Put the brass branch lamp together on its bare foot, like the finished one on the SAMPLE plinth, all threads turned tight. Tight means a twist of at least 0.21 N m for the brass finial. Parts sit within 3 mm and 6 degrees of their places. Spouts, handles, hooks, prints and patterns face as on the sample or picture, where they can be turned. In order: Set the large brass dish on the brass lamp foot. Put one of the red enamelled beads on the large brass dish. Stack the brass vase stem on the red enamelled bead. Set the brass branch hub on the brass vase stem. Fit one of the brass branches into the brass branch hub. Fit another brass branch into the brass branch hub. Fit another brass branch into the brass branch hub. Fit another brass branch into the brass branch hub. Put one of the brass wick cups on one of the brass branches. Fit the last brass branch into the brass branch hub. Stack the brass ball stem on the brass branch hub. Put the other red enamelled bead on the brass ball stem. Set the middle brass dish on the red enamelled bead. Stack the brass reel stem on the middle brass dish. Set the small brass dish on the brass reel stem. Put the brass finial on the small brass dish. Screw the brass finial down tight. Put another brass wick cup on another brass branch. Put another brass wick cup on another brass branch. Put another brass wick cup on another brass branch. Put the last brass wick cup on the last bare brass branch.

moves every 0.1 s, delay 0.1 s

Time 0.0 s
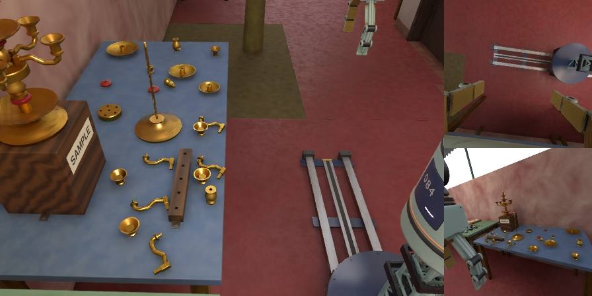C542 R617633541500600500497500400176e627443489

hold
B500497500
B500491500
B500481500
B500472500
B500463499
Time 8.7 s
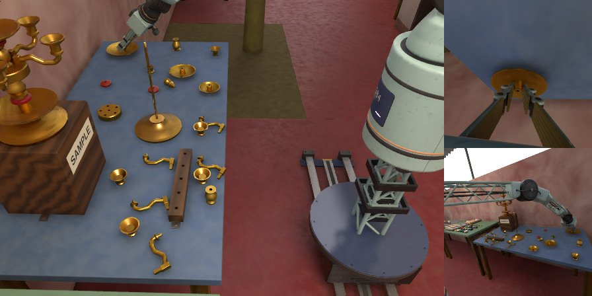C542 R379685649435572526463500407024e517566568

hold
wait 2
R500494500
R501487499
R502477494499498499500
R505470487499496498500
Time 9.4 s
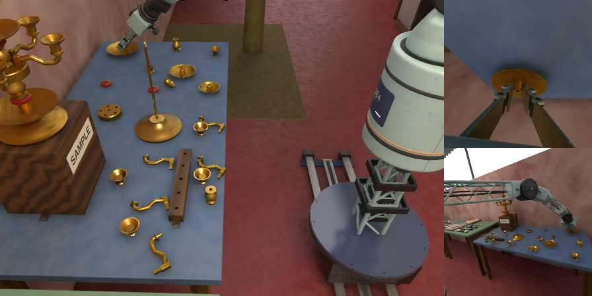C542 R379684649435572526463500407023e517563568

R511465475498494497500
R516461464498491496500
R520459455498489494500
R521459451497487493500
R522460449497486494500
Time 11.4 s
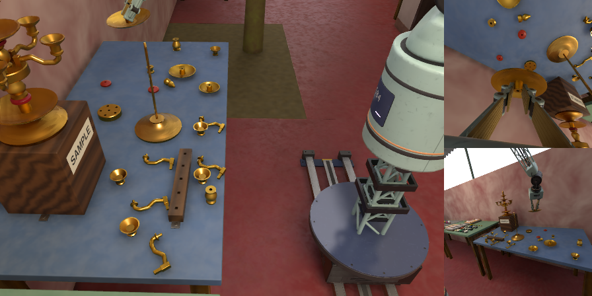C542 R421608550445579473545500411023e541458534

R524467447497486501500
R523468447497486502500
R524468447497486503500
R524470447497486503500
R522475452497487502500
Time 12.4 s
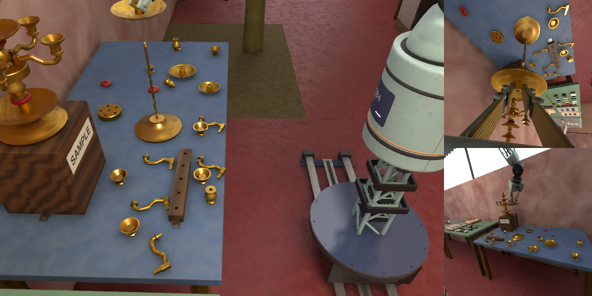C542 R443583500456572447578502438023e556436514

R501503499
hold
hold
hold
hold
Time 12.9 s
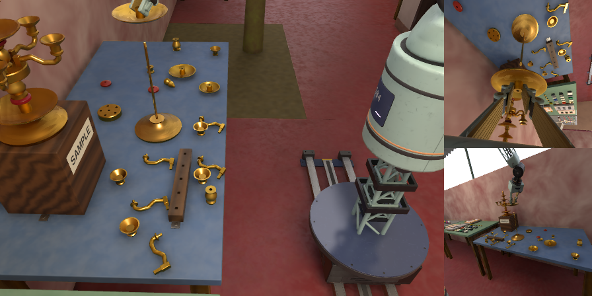C542 R443584499457572445579501439023e555437515

hold
hold
R501505500
R501513501
R500523501
R500528501
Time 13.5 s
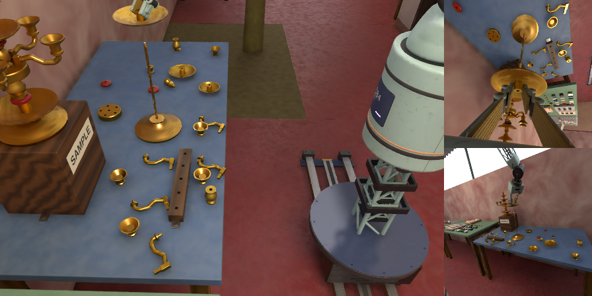C542 R443587499457572446579501438023e553439515

R500528501
R501524501
R502517501
R501510500
R501506500
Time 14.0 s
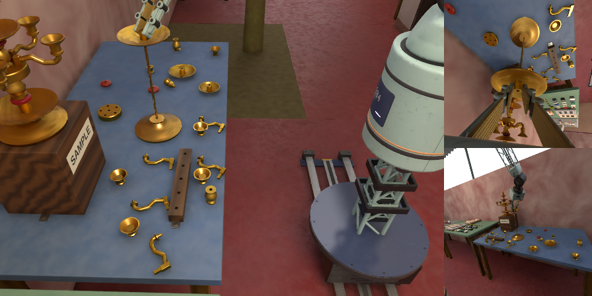C542 R443602500456571445579501438023e546447519

R500504500
hold
hold
R500502500
R500501499
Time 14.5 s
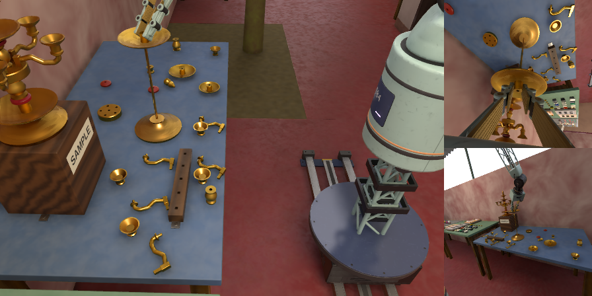C542 R443603500457571445579501439023e545447519

hold
hold
hold
hold
hold
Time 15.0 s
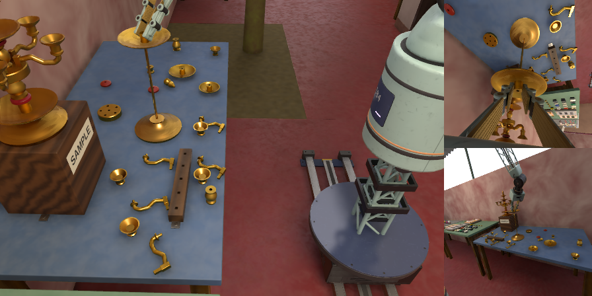C542 R443603500456572445579501438023e545447519

R500501499
hold
hold
R500501500
hold
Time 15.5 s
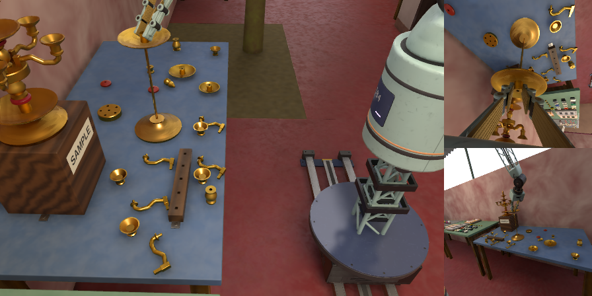C542 R443603499456572446579501438023e545447519

R501501501
hold
R501501501
hold
hold
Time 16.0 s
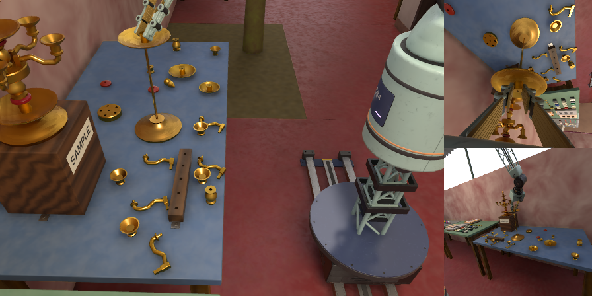C542 R444603500456571445579501438023e545447519

hold
R501501500
hold
R501501499
hold
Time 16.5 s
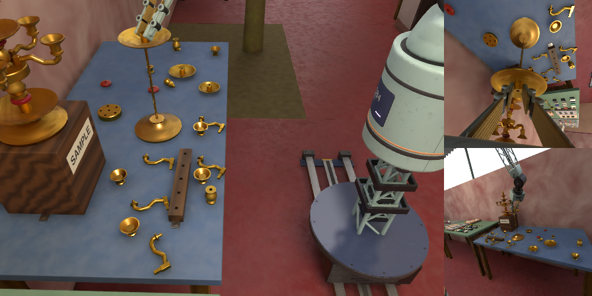C542 R444603500456571445579501438023e545447519

hold
hold
R500501499
hold
R499501498
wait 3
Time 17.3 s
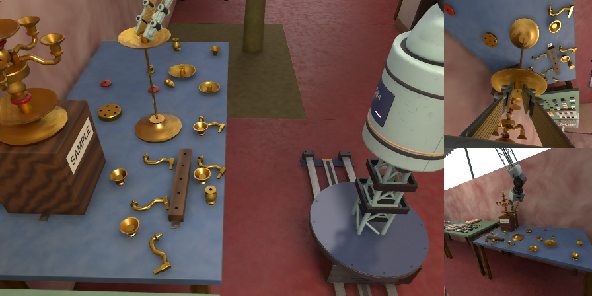C542 R444603499457572446579501438023e545447519

R499501500
hold
R498501501
hold
hold
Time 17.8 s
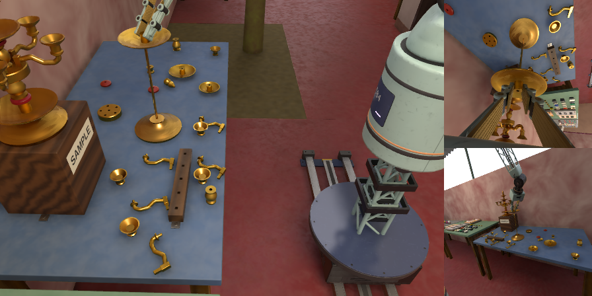C542 R444603499457572445579501439023e545447519

hold
hold
R499501501
hold
R500501502
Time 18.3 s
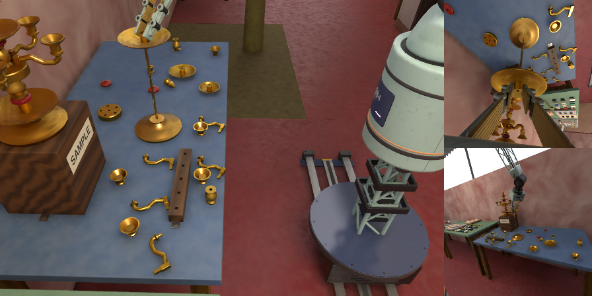C542 R443603499457572445579500439023e545447519

hold
hold
hold
hold
hold
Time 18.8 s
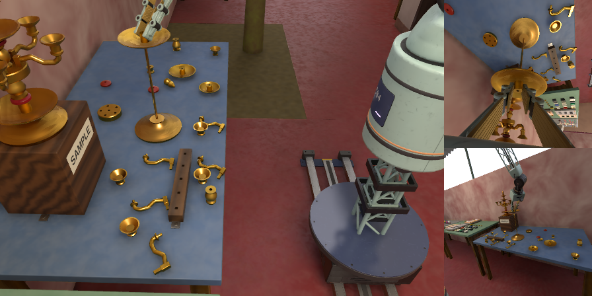C542 R443603500457571445579500439023e545447519

R499501502
hold
hold
hold
R499501501501500500500
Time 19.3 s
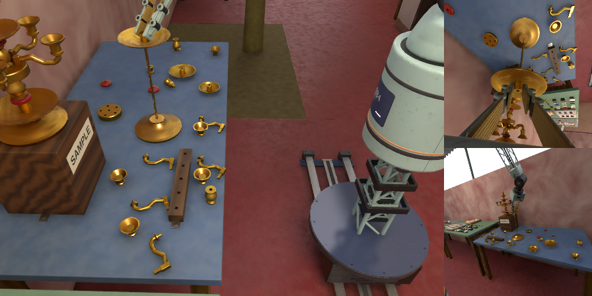C542 R443603500457571445579500439023e545448519

hold
R499501500
R498501500
hold
hold
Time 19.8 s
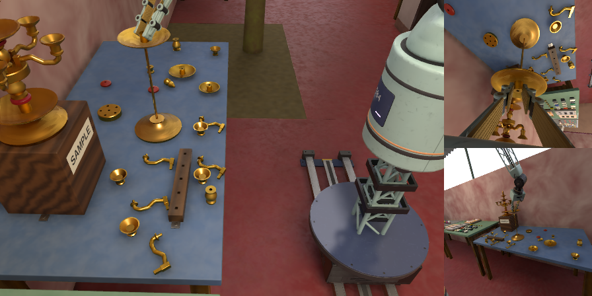C542 R443603500457572445579501439023e545448519

hold
R499501499
hold
R499501498
hold
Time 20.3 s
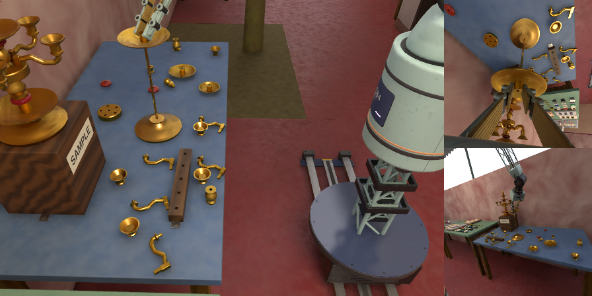C542 R443603500457572446579501439023e545447519

R499501498
hold
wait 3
R500501498
hold
R500501498
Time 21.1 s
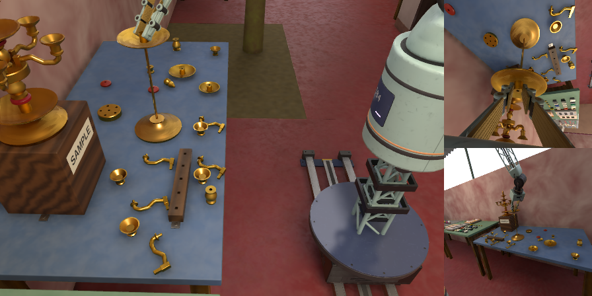C542 R443603500457572446579501439023e545447519

hold
R501498500
hold
hold
R500499500
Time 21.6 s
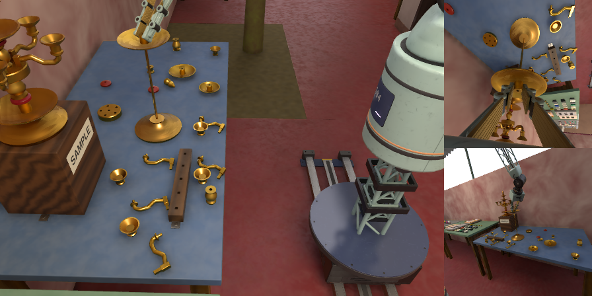C542 R443603499457572446579501439023e544447518

R500500501
hold
hold
hold
hold
R501505500
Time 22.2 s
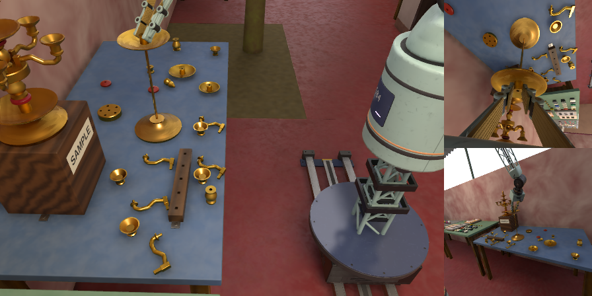C542 R443604499457572446579501439023e544448519

R501513500
R500524500
R500533501
R500540501
R501541500
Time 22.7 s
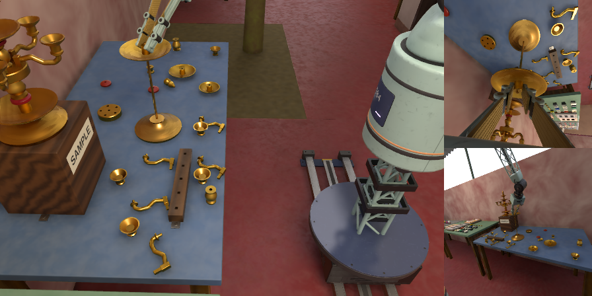C542 R443617499457572445579501439024e536457522

R501541500
R500541500
R500541500
R501540500
R501541501
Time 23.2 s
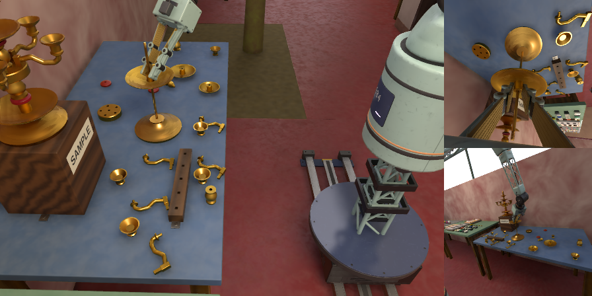C542 R443638499457572445579501439024e526471526

R501541501
R500541501
R500540501
R501535500
R501529500
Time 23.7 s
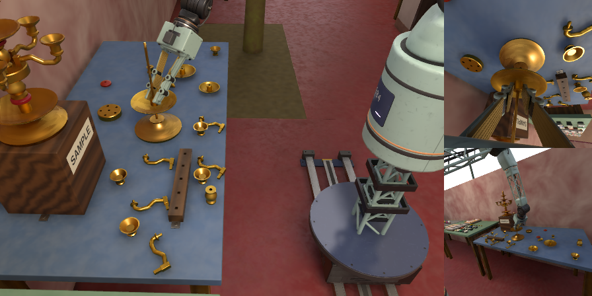C542 R443662499457572445579501439024e516490530

R501521501
R500513501
R501508500
R501505500
hold
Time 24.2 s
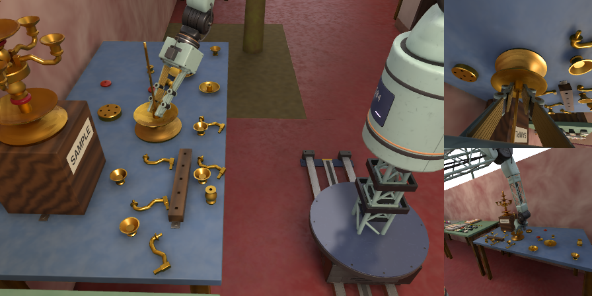C542 R443674499457572445579501439023e512500532

R500499501
hold
hold
R500500500500500500518
hold
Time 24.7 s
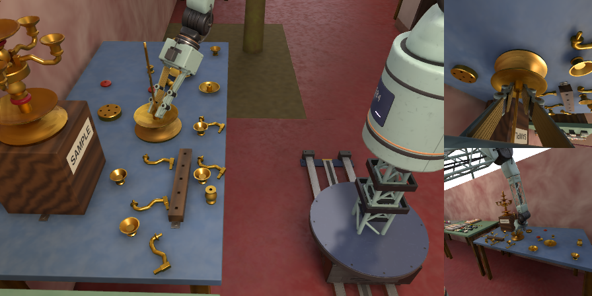C542 R443674499457572445579501439023e511501532

hold
R501500500
hold
hold
hold
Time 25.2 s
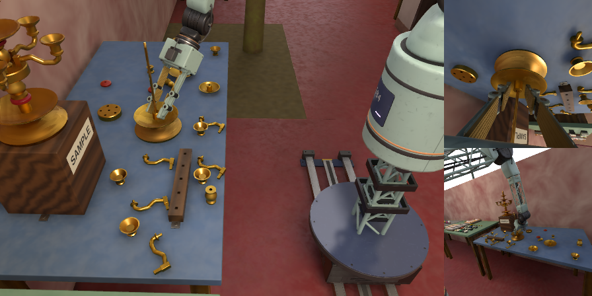C542 R443674499457572445579501439042e511501532

hold
R502494502
R503487504
R505481506
R506478509
R510480516501501498500
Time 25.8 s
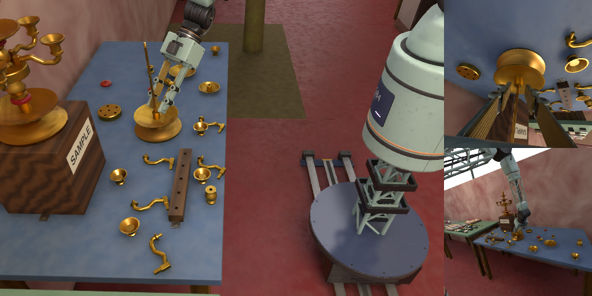C542 R445668501457572446579501439042e514496533

R511483526502503496503
R503487539503507495500
R493490551504511495518
R485497558504513494500
R478504562505516494513
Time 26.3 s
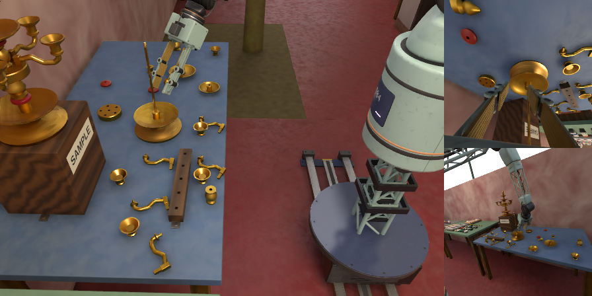C542 R446660521456578455570499429059e522486538

R474511562506517495500
R473515559506517495500
R475520552505517496500
R479521544505515497500
R485519532505511498500
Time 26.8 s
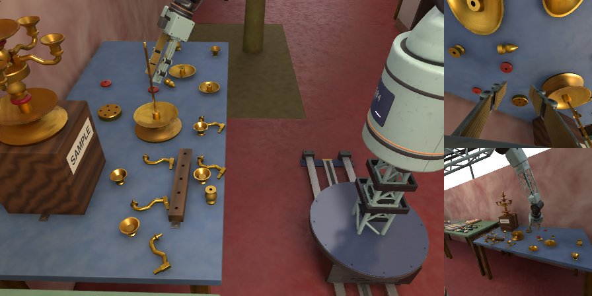C542 R433668552454585473547497412068e523492546

R489517520504508499500
R493513510503505500500
R496509504
hold
R500501500
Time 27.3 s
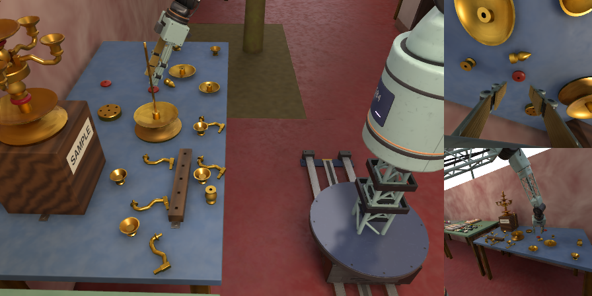C542 R429675560454586480538499408068e520500548

hold
hold
R499500500
hold
hold
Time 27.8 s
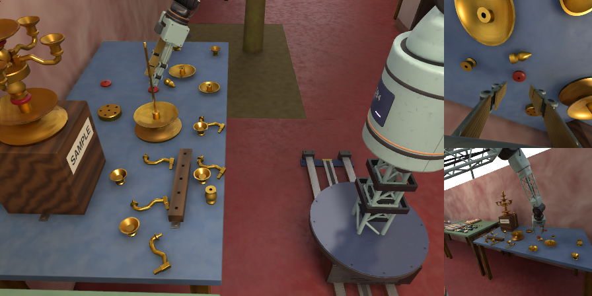C542 R429675560453586481538500407068e520500548

hold
R500507500
R501516501
R500522501
R500522500
R500517500
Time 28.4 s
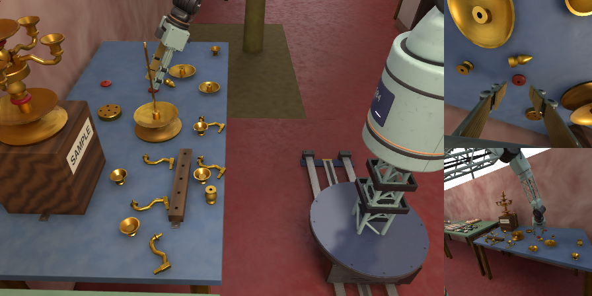C542 R429681560454587481538500408068e518504549

R500511500
R500504500
hold
hold
hold
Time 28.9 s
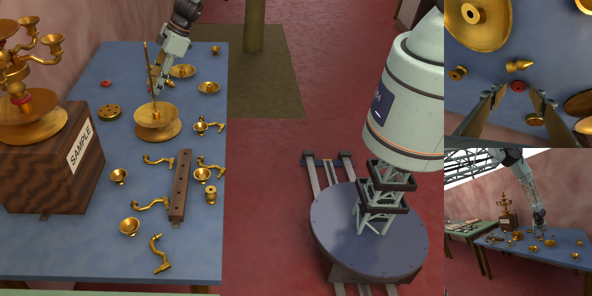C542 R429687560453586481538500408068e516509550

R500500500500500500460
R500500500500500500460
R500500500500500500460
hold
R500500500500500500460
R500500500500500500460
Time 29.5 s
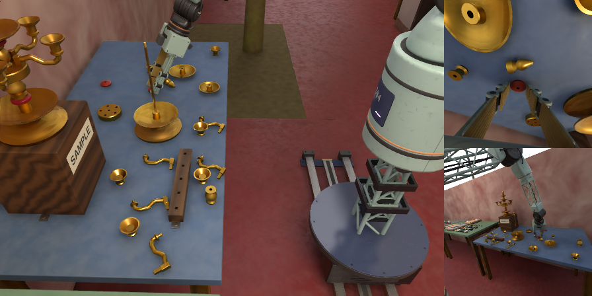C542 R429687560453586481538500408043e516509550

R500500500500500500490
R500500500500500500490
R500500500500500500490
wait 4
R500494500
R500485499
R502473495500499499500
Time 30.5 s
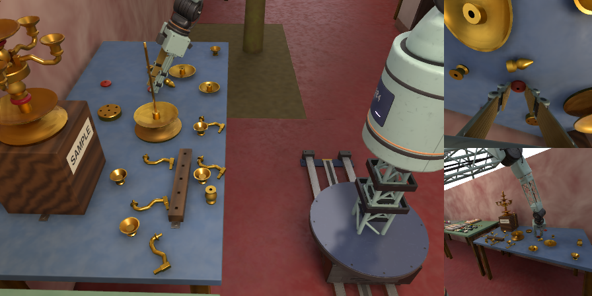C542 R429684560453586481538500407042e517506549

R503464490500497499500
R504453482500495500500
R506445474499493500500
R508442469499491499500
R508442468498490499500
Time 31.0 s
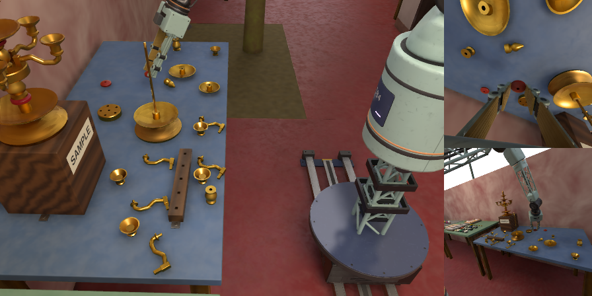C542 R431661551454586478545501411042e522489543

R507442467498490500500
R507442467498490500500
R508442465498490500500
R508442464499490500500
R509443463499490500500
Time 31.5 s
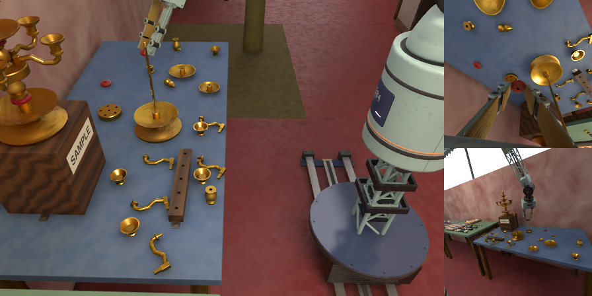C542 R436629533458586470559502420042e534464530

R508445462499490500500
R508447460499490499500
R509450457499489499500
R509460458499490499500
R508471462499491499500
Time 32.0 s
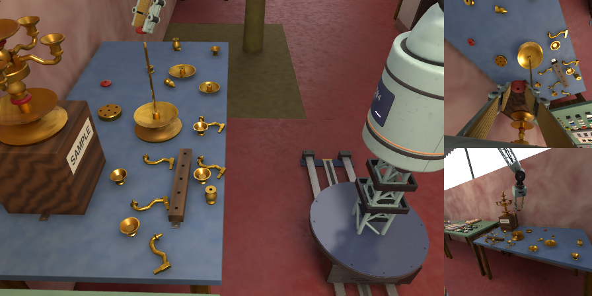C542 R440600511463586465573503431042e547444514

R506486469499492498500
R504498478499494498500
R501505489
R501505496
R501503500
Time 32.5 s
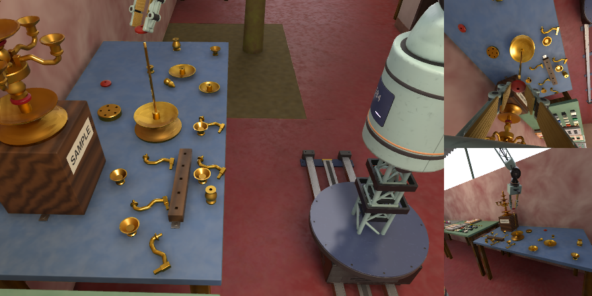C542 R443596499469587461579501439042e549439507

R500502500
hold
hold
hold
R500504500
R500509500
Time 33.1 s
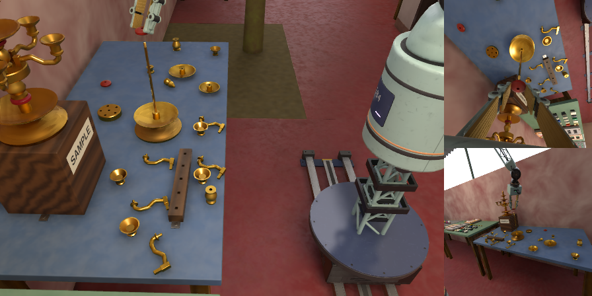C542 R443597499469587461579500439042e549440507

R500513500
R500513500
R500510500
R500507500
R501505500
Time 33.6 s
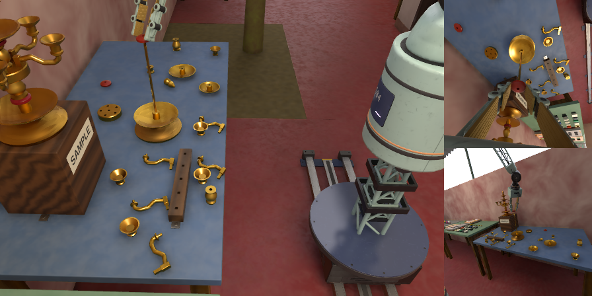C542 R443603499469586461579500439042e546443508

R500505500
hold
hold
hold
hold
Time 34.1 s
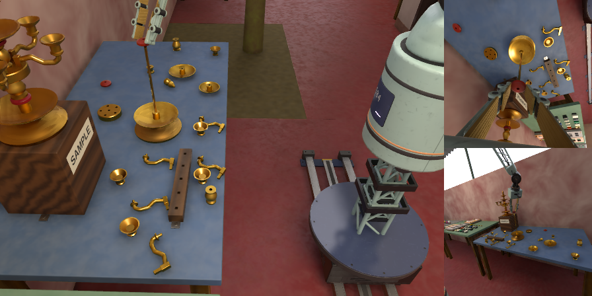C542 R443605499469587461579500439042e544444508

R500506500
R501514500
R500527500
R500535500
R500542500
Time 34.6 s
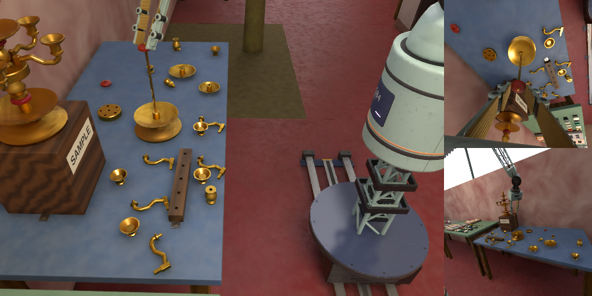C542 R443611499469587461579500439042e541448509

R501543501
R500543501
R500543500
R500543500
R500543500
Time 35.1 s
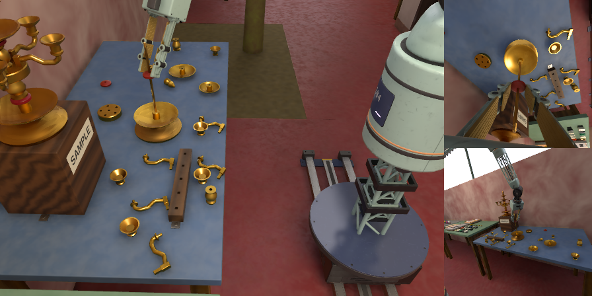C542 R443635499469586460579500439042e529462514

R500542500
R500541500
R501538501
R501532501
R501522500
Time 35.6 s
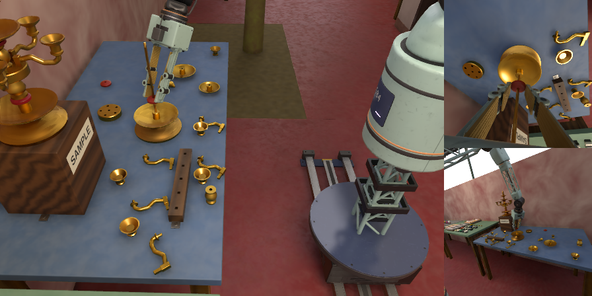C542 R443659499469586460579500439042e517479517

R500514500
R500510500
R500507500
R500503500
hold
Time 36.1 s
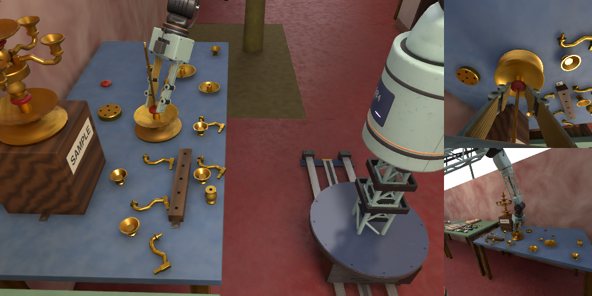C542 R443668499469587461579500439042e514486518

hold
hold
R500500500500500500520
hold
hold
hold
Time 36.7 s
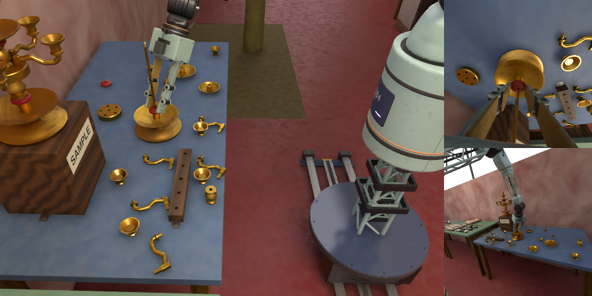C542 R443668499469587461579500439047e514486518

hold
hold
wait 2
R501493501
R503487504
R505484512500501500500
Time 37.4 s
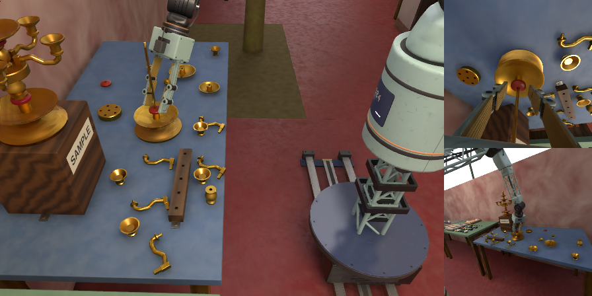C542 R443666499469587461579501439062e514485518

R507485522500502499500
R508488539500504498500
R508491553500506498500
R506495563500508498500
R503496567500510499500
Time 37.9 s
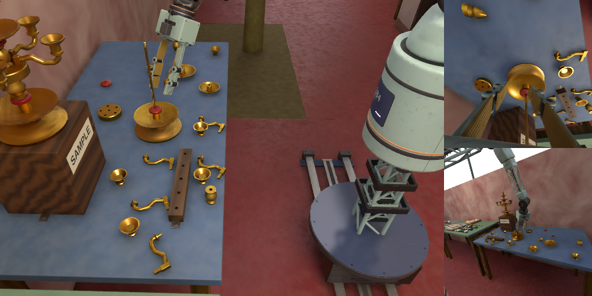C542 R447659519468587464574499432062e521479528

R501497568500511499500
R499499568501511499500
R498499568501511500500
R498499568501511500503
R498500569502511500500
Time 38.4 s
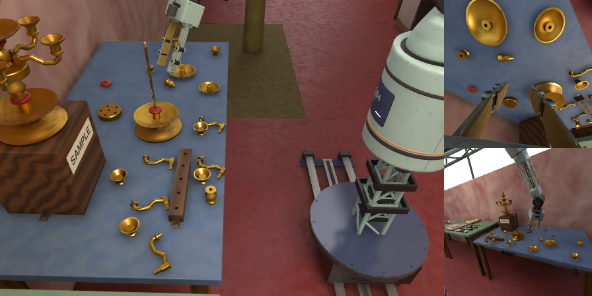C542 R447658557462587469559497419062e530482548

R497501568502512501500
R497500567502512501500
R497499568502512501500
R497501568502512502500
R497502568502512502500
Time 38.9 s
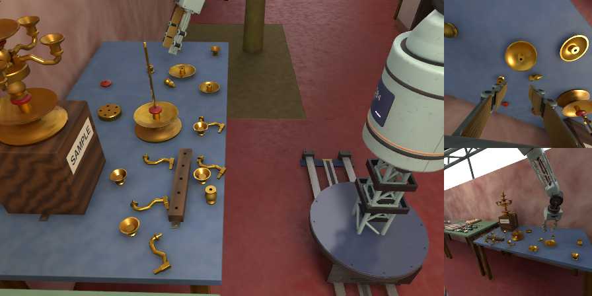C542 R446658595457588478541497409065e537489566

R496502568502512502500
R496503568502512502500
R496504568502512502500
R496506567503512502500
R496508562503511502500
